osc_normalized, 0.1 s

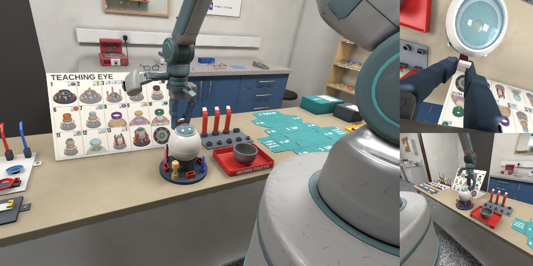R 600 93 133, -1 0 -100, 2 100 0, 19. Base. Camera -77 342 481, 79 -40 -46, -41 -91 8

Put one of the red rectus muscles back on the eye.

[-0.002, 0.006, -0.004, 0.000, 0.000, 0.000, 0.79, 0.000, 0.000, 0.000]
